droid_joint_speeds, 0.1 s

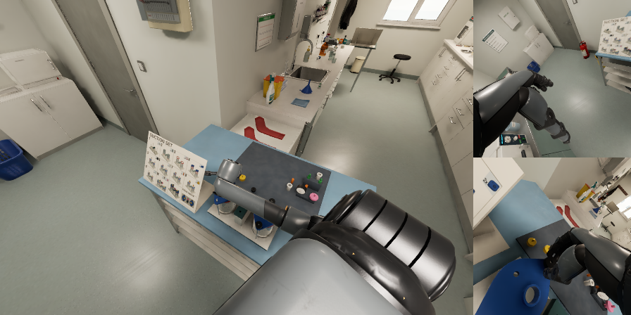R joints 2 27 -20 99 -10 -80 74, 524 -347 167, -1 -1 -100, 66 -75 0, 24, tips 15 25 124, 25 67 125, 6 65 125, -13 42 58. L joints -24 71 65 127 90 -97 16, 370 481 602, 0 0 -100, -100 0 0, 96, tips 17 13 122, 29 -106 123, 6 -107 125, -18 -107 121. Torso joints 928. Base. Head -38 45. Camera 113 -51 826, 56 -44 -71, -62 -79 0

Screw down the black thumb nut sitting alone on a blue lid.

[-0.30, 0.96, -0.06, 0.36, 1.25, 1.33, -1.47, 0.66, 0.011, -0.006, 0.000, 0.011, 0.016, 0.000, 0.000, 0.020, 0.001, 0.001, -0.005, 0.044, 0.00, -0.01, 0.03, 0.03, 0.02, -0.03, 0.02, 0.00, 0.000, 0.000, 0.000, 0.000, 0.000, 0.000, 0.000, 0.000, 0.000, 0.000, 0.000, 0.000, -0.003, 0.000, 0.000, 0.00, 0.00, 0.00]
